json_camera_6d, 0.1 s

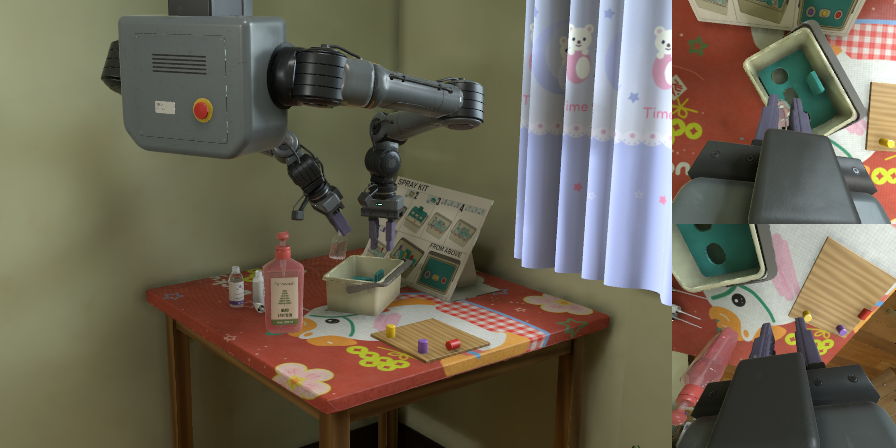R 113 51 2291, 0 97 24, 93 9 -35, 29. L 18 11 2477, 48 71 52, 50 27 -82, 17. Base. Camera 815, 0 -97 -24
{"right": {"position": [0.113, 0.051, 2.291], "rotation": [0.360, -0.229, 0.904, 0.933, 0.085, -0.350], "gripper": 0.029}, "left": {"position": [0.018, 0.011, 2.477], "rotation": [0.724, -0.653, 0.222, 0.498, 0.272, -0.824], "gripper": 0.017}, "base": [0.000, 0.000, 0.000]}

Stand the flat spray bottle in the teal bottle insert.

{"right": {"position": [0.113, 0.051, 2.291], "rotation": [0.360, -0.229, 0.904, 0.933, 0.086, -0.350], "gripper": 0.029}, "left": {"position": [0.034, 0.011, 2.478], "rotation": [0.629, -0.723, 0.286, 0.617, 0.240, -0.750], "gripper": 0.000}, "base": [0.000, 0.000, 0.000]}
